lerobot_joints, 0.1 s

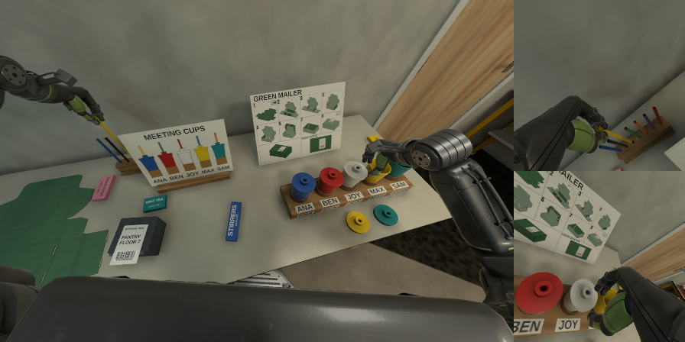R joints 17 54 -7 123 40 -89 36, 451 -342 192, 2 -3 -100, 99 -13 2, 39, tips 15 20 124, 24 75 125, 6 74 125, -10 40 64, -21 39 58. L joints 86 75 -77 74 79 -62 12, 538 556 275, 1 1 -100, -98 -20 -1, 0, tips 15 -38 124, 24 -53 125, 6 -53 126, -10 -41 61, -21 -40 55. Torso joints 472. Base. Head 3 54. Camera 96 5 631, 59 3 -81, 5 -100 0
{"right_j1.pos": 17.3, "right_j2.pos": 53.9, "right_j3.pos": -7.5, "right_j4.pos": 123.2, "right_j5.pos": 39.7, "right_j6.pos": -88.8, "right_j7.pos": 35.6, "right_grip.pos": 41, "right_thumb_x.pos": 14.9, "right_thumb_y.pos": 20.3, "right_thumb_z.pos": 123.8, "right_index_x.pos": 23.7, "right_index_y.pos": 74.5, "right_index_z.pos": 125.1, "right_middle_x.pos": 6.3, "right_middle_y.pos": 74.0, "right_middle_z.pos": 125.2, "right_ring_x.pos": -9.9, "right_ring_y.pos": 40.2, "right_ring_z.pos": 64.1, "right_little_x.pos": -21.5, "right_little_y.pos": 39.2, "right_little_z.pos": 58.1, "left_j1.pos": 85.8, "left_j2.pos": 75.3, "left_j3.pos": -76.6, "left_j4.pos": 74.5, "left_j5.pos": 79.1, "left_j6.pos": -61.6, "left_j7.pos": 11.6, "left_grip.pos": 0, "left_thumb_x.pos": 15.4, "left_thumb_y.pos": -38.0, "left_thumb_z.pos": 124.4, "left_index_x.pos": 23.6, "left_index_y.pos": -53.4, "left_index_z.pos": 125.4, "left_middle_x.pos": 6.3, "left_middle_y.pos": -52.6, "left_middle_z.pos": 125.7, "left_ring_x.pos": -9.6, "left_ring_y.pos": -41.0, "left_ring_z.pos": 60.6, "left_little_x.pos": -21.3, "left_little_y.pos": -40.2, "left_little_z.pos": 55.2, "t1.pos": 472.2, "forward.pos": 0.0, "left.pos": 0.0, "turn_left.pos": 0.0, "pan.pos": 2.9, "tilt.pos": 53.9}

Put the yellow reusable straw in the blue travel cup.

{"right_j1.pos": 14.7, "right_j2.pos": 54.1, "right_j3.pos": -6.9, "right_j4.pos": 129.0, "right_j5.pos": 34.5, "right_j6.pos": -96.2, "right_j7.pos": 45.3, "right_grip.pos": 44, "right_thumb_x.pos": 15.0, "right_thumb_y.pos": 18.0, "right_thumb_z.pos": 123.8, "right_index_x.pos": 23.6, "right_index_y.pos": 74.7, "right_index_z.pos": 125.1, "right_middle_x.pos": 6.3, "right_middle_y.pos": 75.4, "right_middle_z.pos": 125.2, "right_ring_x.pos": -9.9, "right_ring_y.pos": 40.1, "right_ring_z.pos": 65.6, "right_little_x.pos": -21.2, "right_little_y.pos": 39.2, "right_little_z.pos": 59.5, "left_j1.pos": 94.2, "left_j2.pos": 75.1, "left_j3.pos": -77.5, "left_j4.pos": 75.0, "left_j5.pos": 80.4, "left_j6.pos": -68.6, "left_j7.pos": 9.6, "left_grip.pos": 0, "left_thumb_x.pos": 15.5, "left_thumb_y.pos": -42.6, "left_thumb_z.pos": 123.2, "left_index_x.pos": 23.3, "left_index_y.pos": -51.3, "left_index_z.pos": 124.7, "left_middle_x.pos": 6.1, "left_middle_y.pos": -50.1, "left_middle_z.pos": 124.6, "left_ring_x.pos": -9.7, "left_ring_y.pos": -41.2, "left_ring_z.pos": 60.3, "left_little_x.pos": -21.0, "left_little_y.pos": -40.2, "left_little_z.pos": 55.2, "t1.pos": 471.3, "forward.pos": 0.0, "left.pos": 0.0, "turn_left.pos": 0.0, "pan.pos": 2.9, "tilt.pos": 53.9}
